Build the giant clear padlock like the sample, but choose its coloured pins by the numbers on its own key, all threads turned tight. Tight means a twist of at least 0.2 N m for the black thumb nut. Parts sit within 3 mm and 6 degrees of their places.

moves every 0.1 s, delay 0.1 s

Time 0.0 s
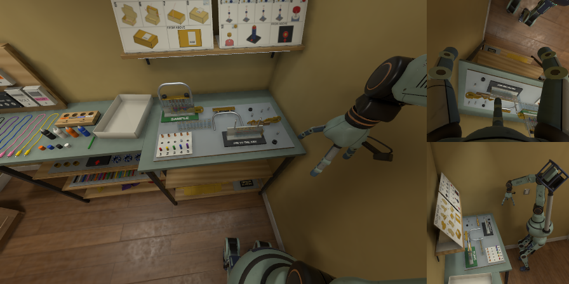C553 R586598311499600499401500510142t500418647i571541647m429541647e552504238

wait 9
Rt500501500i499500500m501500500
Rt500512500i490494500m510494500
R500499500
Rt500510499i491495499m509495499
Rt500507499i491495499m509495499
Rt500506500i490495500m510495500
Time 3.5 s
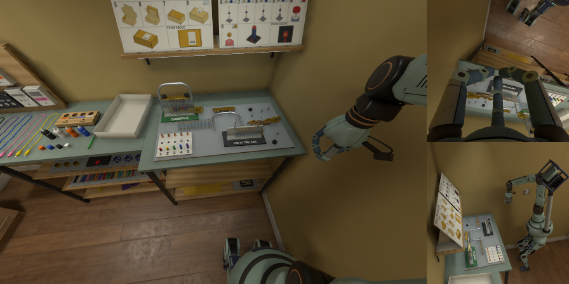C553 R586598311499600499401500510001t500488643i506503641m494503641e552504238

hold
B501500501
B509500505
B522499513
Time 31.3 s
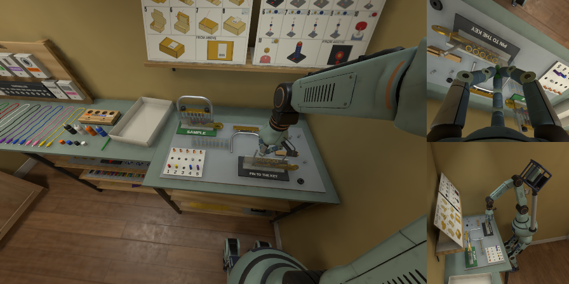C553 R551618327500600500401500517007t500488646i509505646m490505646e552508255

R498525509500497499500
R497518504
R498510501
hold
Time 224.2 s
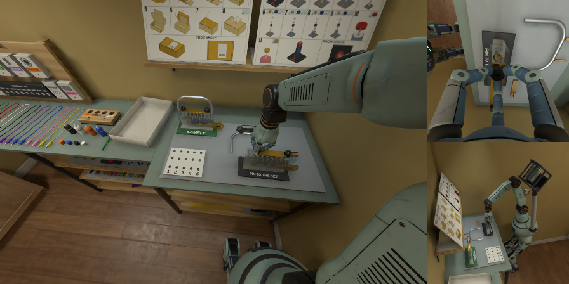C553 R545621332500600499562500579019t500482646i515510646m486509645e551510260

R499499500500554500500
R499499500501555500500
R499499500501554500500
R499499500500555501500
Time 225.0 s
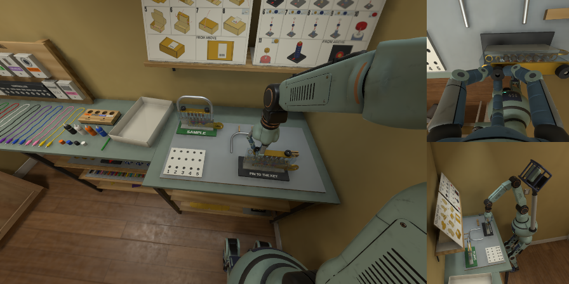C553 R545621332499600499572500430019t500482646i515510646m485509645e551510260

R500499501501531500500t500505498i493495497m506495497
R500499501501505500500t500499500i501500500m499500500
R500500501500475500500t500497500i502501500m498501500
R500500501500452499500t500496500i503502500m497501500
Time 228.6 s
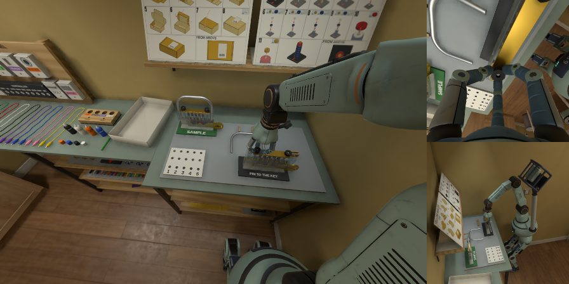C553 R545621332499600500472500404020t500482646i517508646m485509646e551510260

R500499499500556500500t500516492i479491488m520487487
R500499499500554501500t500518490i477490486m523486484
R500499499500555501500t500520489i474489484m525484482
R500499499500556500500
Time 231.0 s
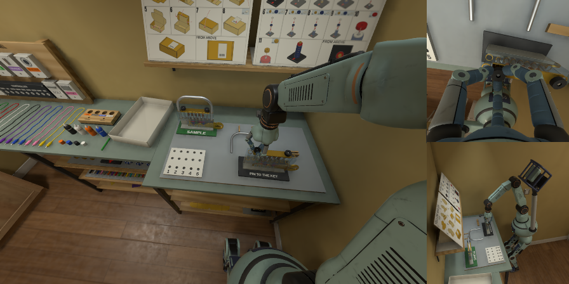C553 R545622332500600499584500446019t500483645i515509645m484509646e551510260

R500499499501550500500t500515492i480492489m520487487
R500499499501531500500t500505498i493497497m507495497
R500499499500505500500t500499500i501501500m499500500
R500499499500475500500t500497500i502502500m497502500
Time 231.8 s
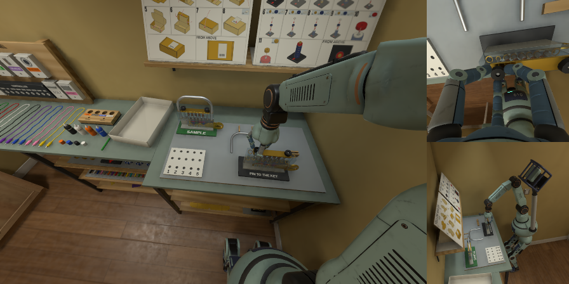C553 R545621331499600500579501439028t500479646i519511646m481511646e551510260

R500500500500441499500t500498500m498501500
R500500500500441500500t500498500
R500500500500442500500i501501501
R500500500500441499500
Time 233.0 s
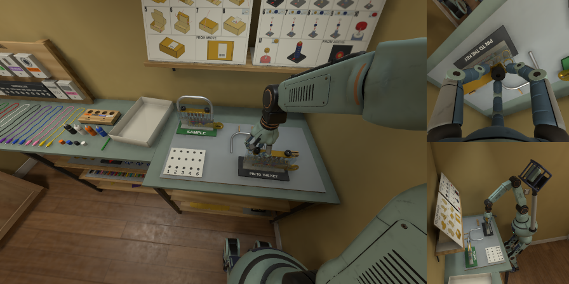C553 R545621331501600500447500585034t500476646i522513647m478512646e551510259

R500500500500440500500
R500500500500441499500
R500500500500442499500
R500500500500441499500
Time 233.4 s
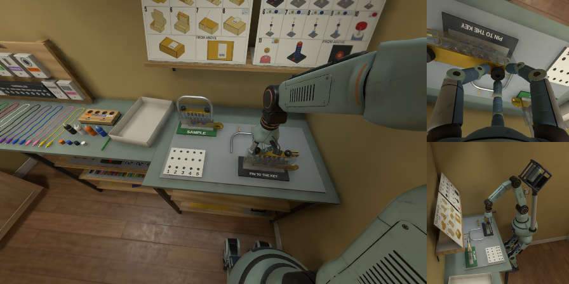C553 R545621331500600501402500522034t500476646i522513647m478512646e551510259

R500500500500441499500
R500500500500442499500
R500500500500441500500t500504500i496497500m504498500
R500500500500442500500
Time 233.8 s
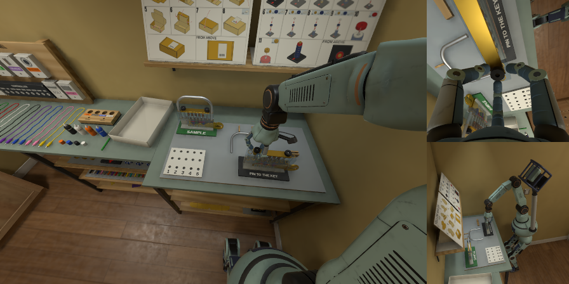C553 R545621331500600501429500429033t500476646i521513647m478512646e551510259

R500500500500445499500t500504501i495497500
R500500500500466499500t500504501i496498500m504498501
R500500500500489500500t500502499i497498498m503499499
Rt500509495i488493493m512493494
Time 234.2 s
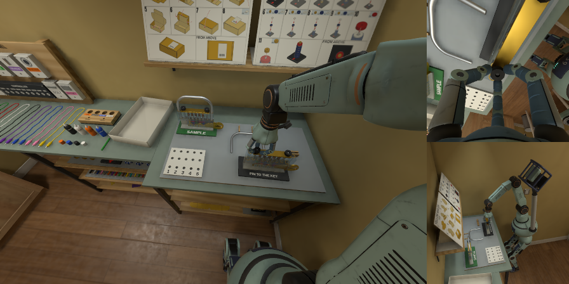C553 R545621331500600500483500401024t500480647i517510647m482510647e551510259

Rt500515491i480488487m520489487
R500500500500504500500t500520489i475485483m525486483
R500499500500525500500t500525485i469482476m531483476
R500499500500547500500t500526484i467481473m533482474
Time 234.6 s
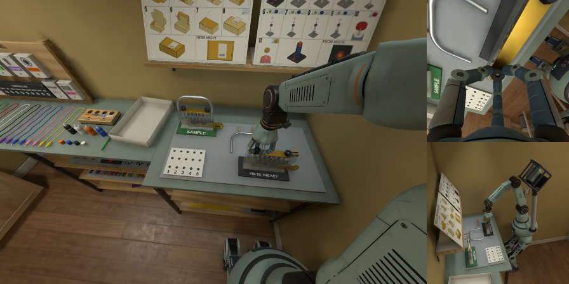C553 R545622331500600500483500401020t500482645i515509645m484508645e551510259

R500499500500558501500t500528482i465480470m534482471
R499499499500559501500
R499499499500559500500m534482471
R499499500500559500500
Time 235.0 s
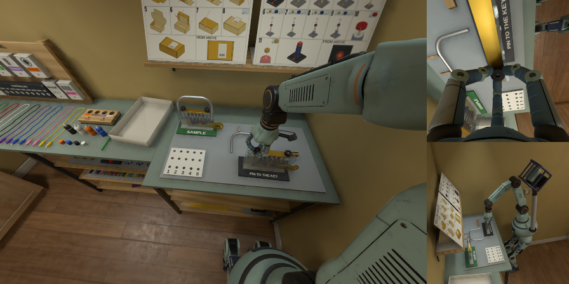C553 R544622331500600500412500453019t500482645i515508645m485507645e551510259

R499499500500558501500
R499498500500559501500
R499498500500560500500
R498499500500560500500
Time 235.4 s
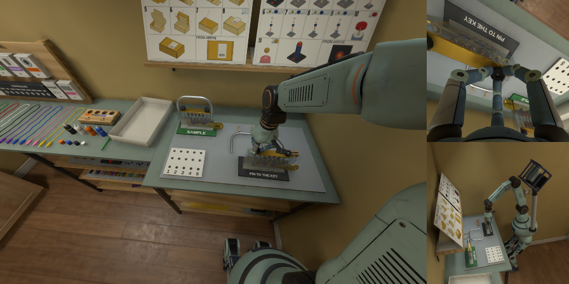C553 R545622332500600500404500528019t500482645i515509645m485507645e551510260

R498499500501560501500
R499498501501558501500m535484471
R499498501500559501500
R499499501500559500500
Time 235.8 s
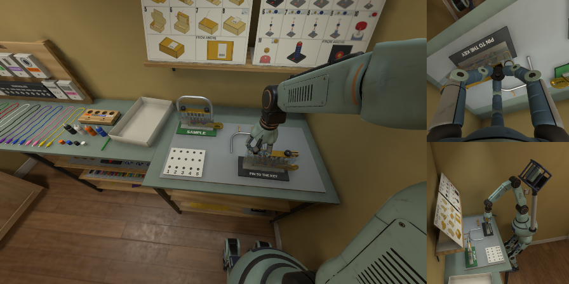C553 R545622332500600500463500593019t500482645i515509645m485507645e551510260

R499499501500560500500
R499498501501559501500
R499498501501558501500
R499499502500558500500i466479470
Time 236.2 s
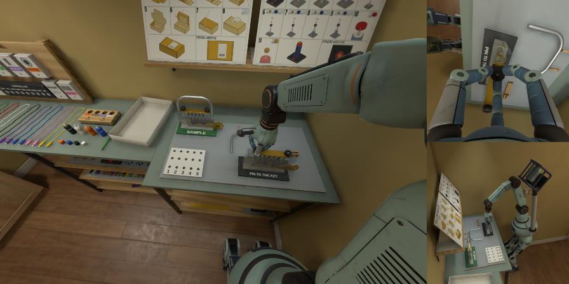C553 R545622332500600500549500587019t500482645i515509645m485507645e551510260

R500499502500559500500
R500498501501558501500
R500498501501558501500
R500499501500559500500
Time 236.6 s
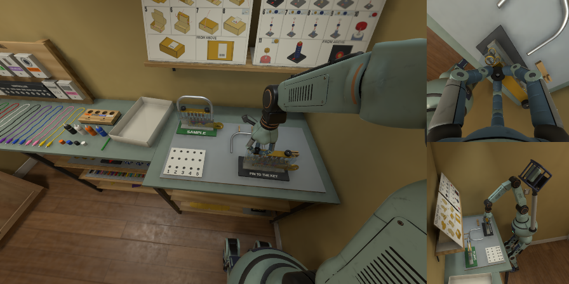C553 R545622332500600500599500516019t500482645i515508645m485508645e551510260

R500499501500559500500
R500498501500559501500
R501498501501559501500
R501499500500556500500t500521488i472483479m528487480
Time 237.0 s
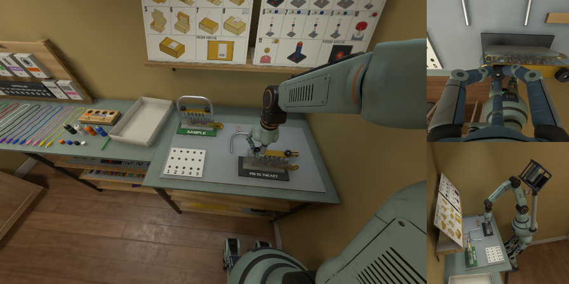C553 R545622331499600500567500426019t500482645i515508645m485508645e551510260

R500499500500534500500t500508497i490494495m511495495
R500499501500505500500t500499500i501501500m499500500
R500499501500477500500t500497500i502501500m497501500
R500499501500455499500i502501500
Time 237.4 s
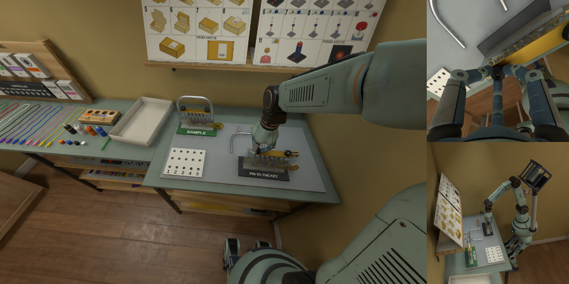C553 R545622332499600500534500406021t500481645i516509646m484509646e551510260

R500500500500445499500t500498500
R500500500500443500500t500500499
R500500500500443500500t500501500
R500500500500444500500t500501500
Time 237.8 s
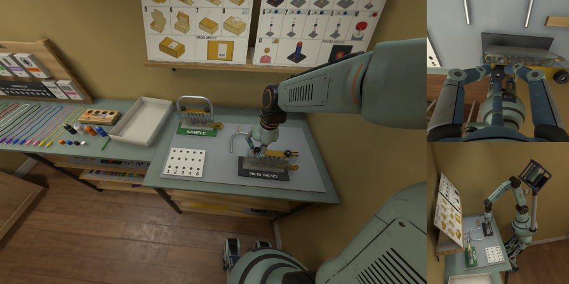C553 R545622332500600500589500455026t500479645i518510646m482509645e551510260

R500500500500444500500m501501500
R500500500500444499500
R500500500500443499500
R500500500500444500500
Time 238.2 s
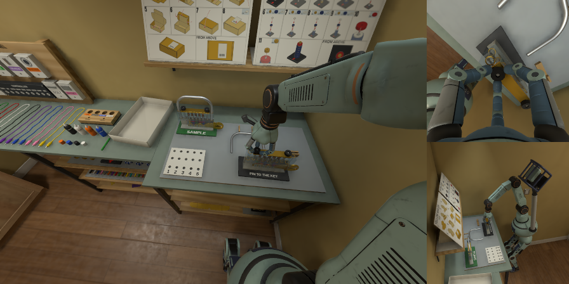C553 R545622332500600500592500538026t500480645i518510646m481510645e551510260

R500500501500443500500
R500500500500444499500t500499500i501500500m499500500
R500500500500444499500
R500500500500445499500
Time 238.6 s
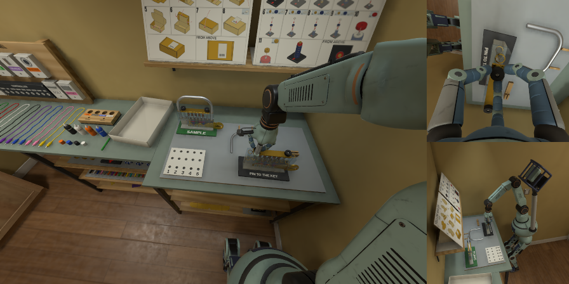C553 R545622332500600500532500595026t500479645i519510646m481510645e551510260

R500500500499444499500i501501500m500501500
R500500500499444500500t500499500i501501500m499501500
R500500500500443500500
R500500500500443500500t500498501m499501501
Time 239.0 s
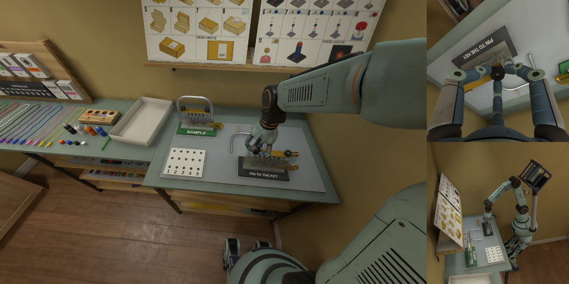C553 R545622332500600500451500587028t500478645i520511646m481511646e551510260

R500500500500444499500t500498501i501501501m499501501
R500500500500443499500t500498501m499501501
R500500500500445499500
R500500500500444500500i501501500
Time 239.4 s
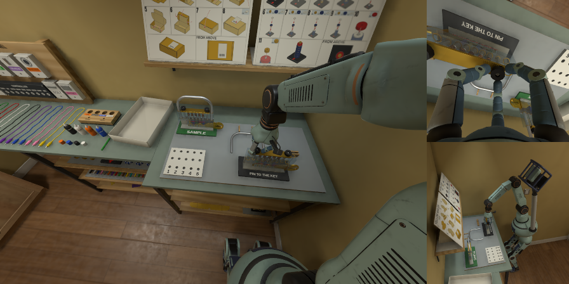C553 R545622332500600500402500519032t500476646i521512647m479512646e551510260

R500500500500444500500
R500500500500444499500t500505500i495497500m504498500
R500500500500444499500t500510500i493496500
R500500500500447500500t500504500i495497500m504498500
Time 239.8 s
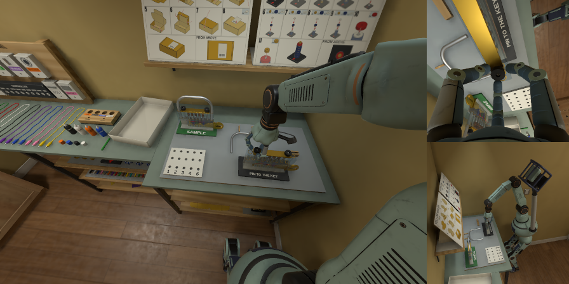C553 R545622332500600500420500439031t500477646i521512647m480512647e551510260

R500500500500468500500t500499500i499499500m504497500
R499500500500488500500m504497500
Rt500508497i491494495m508496496
Rt500521490i475485484m522488485
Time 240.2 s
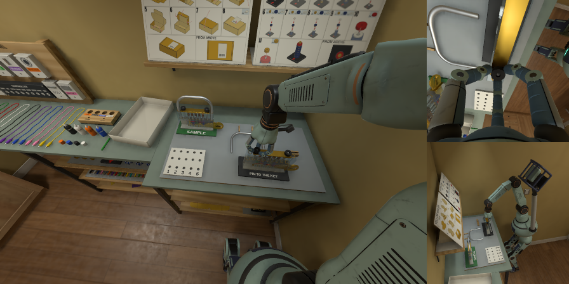C553 R545622332500600500460500408024t500479647i518510647m483509647e551510260

R501500500500504500500t500531482i463479471m534481472
R500499500500524500500t500532479i461478466m536480468
R500499501500546500500t500531480
R500499501500556501500m536482469
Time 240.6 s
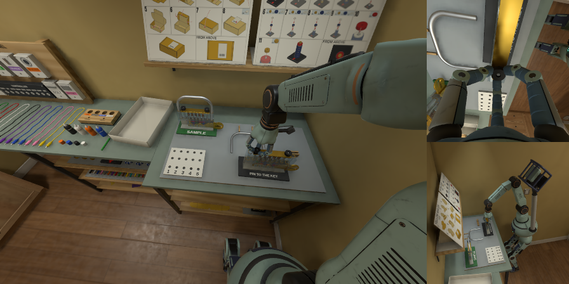C553 R545622332500600500439500421018t500483646i515511646m485506645e551510260

R500499501501558501500i463476467m536483469
R500499501500558500500m537483469
R500499501500557500500
R500499502500558501500
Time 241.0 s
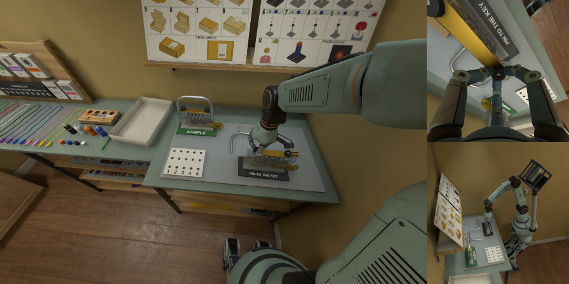C553 R545622332500600500401500485018t500484645i515511646m485506645e551510260

R501499501501559501500
R501499501501559500500
R501499502500558500500
R501499502500557501500i463476467m536484470
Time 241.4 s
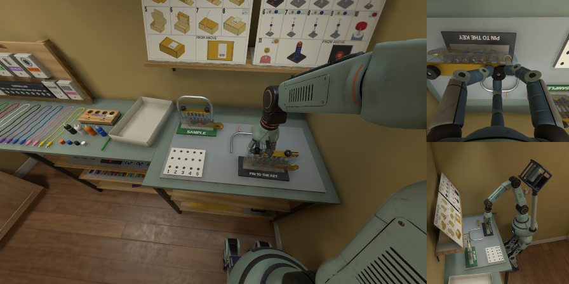C553 R545622332501600500426500567018t500483645i516510646m486507645e551510260

R501499501501557501500
R501499501501559500500
R501499502500556500500
R501499502500546500500
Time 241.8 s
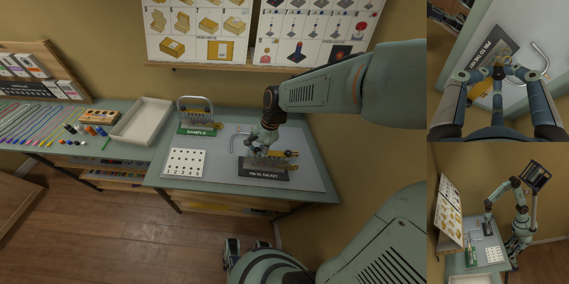C553 R545622332500600500504500600018t500483646i516509646m486507645e551510260

R502499501501539500500
R502499501501534500500
R502499502500533500500
R502499502500533500500
